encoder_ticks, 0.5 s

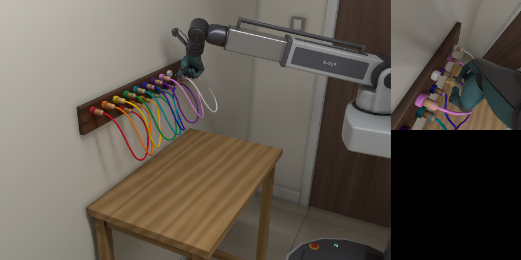R joints -19 101 182 -25 -89 122, 756 165 307, 43 29 -86, -5 -94 -34, 0, tips 16 35 105, 19 59 103, 7 33 70, -8 29 63, -17 31 56. Torso joints 703. Base. Camera 92 1529 784, 37 -83 -42, -91 -41 1
1829,3199,182,1765,1030,3433,0,16,35,105,19,59,103,7,33,70,-8,29,63,-17,31,56,703,0,0,2048

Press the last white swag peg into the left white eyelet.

1825,3193,207,1744,995,3531,0,19,50,97,22,45,94,7,33,69,-8,29,62,-16,31,57,703,0,0,2048
